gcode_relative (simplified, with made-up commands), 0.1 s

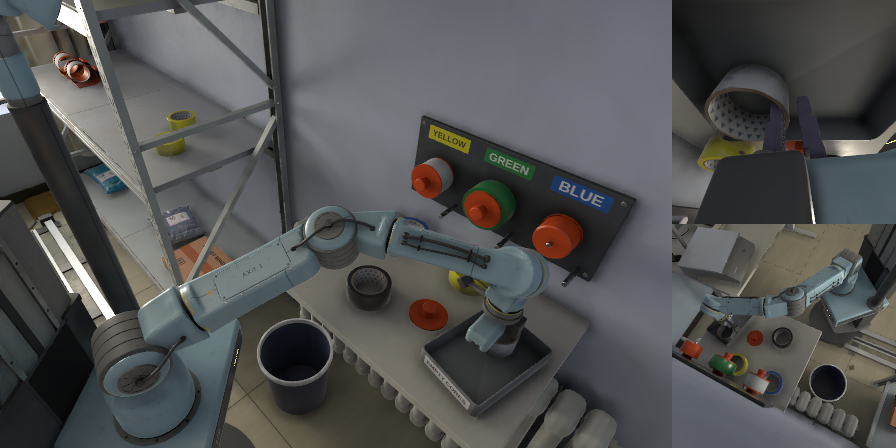R 721 82 46, 1 1 -100, -72 -70 -1, 14. Base. Camera 419 -417 746, -1 77 -63, 100 2 1

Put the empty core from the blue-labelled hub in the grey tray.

G91 G1 X0.8 Y0.6 Z7.0
